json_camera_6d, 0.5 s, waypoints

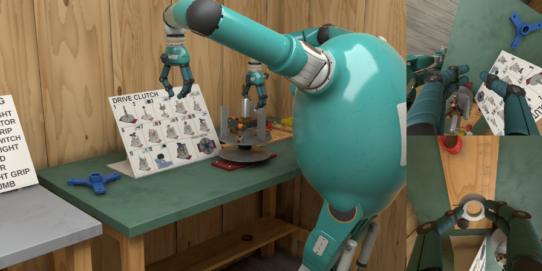R 216 -130 2163, 1 96 27, 67 19 -71, 38, tips 0 -28 145, 12 27 147, -12 27 147. L -84 -134 1597, 0 96 27, -88 -12 45, 19, tips 0 19 145, 12 -17 147, -12 -17 147. Base. Camera 604, -1 -96 -26
{"right": {"position": [0.216, -0.130, 2.163], "rotation": [0.739, -0.189, 0.646, 0.673, 0.191, -0.714], "gripper": 0.038, "thumb": [0.000, -0.028, 0.145], "index": [0.012, 0.027, 0.147], "middle": [-0.012, 0.027, 0.147]}, "left": {"position": [-0.084, -0.134, 1.597], "rotation": [-0.466, 0.242, -0.851, -0.885, -0.124, 0.449], "gripper": 0.019, "thumb": [0.000, 0.019, 0.145], "index": [0.012, -0.017, 0.147], "middle": [-0.012, -0.017, 0.147]}, "base": [0.000, 0.000, 0.000]}

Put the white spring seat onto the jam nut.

{"right": {"position": [0.182, -0.182, 1.978], "rotation": [0.734, -0.197, 0.650, 0.679, 0.183, -0.711], "gripper": 0.024, "thumb": [0.000, -0.019, 0.143], "index": [0.012, 0.021, 0.145], "middle": [-0.012, 0.020, 0.145]}, "left": {"position": [-0.084, -0.134, 1.597], "rotation": [-0.466, 0.242, -0.851, -0.885, -0.124, 0.449], "gripper": 0.019, "thumb": [0.000, 0.019, 0.145], "index": [0.012, -0.017, 0.147], "middle": [-0.012, -0.018, 0.147]}, "base": [0.000, 0.000, 0.000]}
